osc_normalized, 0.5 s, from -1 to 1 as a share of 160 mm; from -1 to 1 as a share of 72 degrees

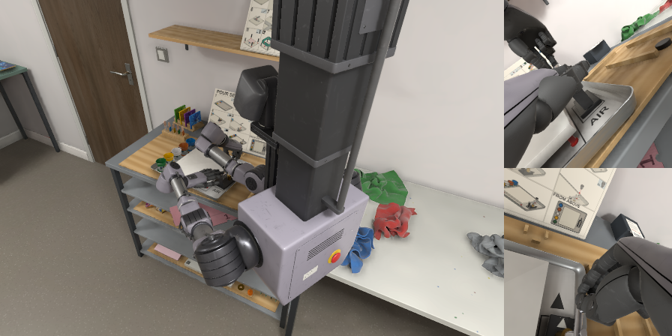R 670 -220 120, 1 -1 -100, -1 -100 1, 1, tips 19 42 122, 21 55 124, 5 61 126, -12 43 56, -28 40 51. L 628 -57 27, 1 -45 -89, 2 89 -45, 29, tips 56 -104 74, 30 -143 97, 5 -153 102, -20 -145 98, -44 -122 85. Base. Camera -368 444 1019, 63 -48 -61, -59 -81 2

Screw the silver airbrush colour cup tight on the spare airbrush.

[0.009, -0.008, -0.005, -0.002, -0.003, 0.182, 1.00, 0.002, 0.021, -0.002, -0.005, -0.028, -0.006, 0.000, -0.022, -0.002, 0.000, 0.000, 0.000, 0.000, 0.000, 0.000, 0.000, 0.000, 0.000, 0.000, 0.000, 0.000, 0.70, 0.000, 0.000, 0.000, 0.000, 0.000, 0.000, 0.000, 0.006, -0.004, 0.000, 0.000, 0.000, 0.000, 0.000, 0.000, 0.000, 0.000, 0.000]
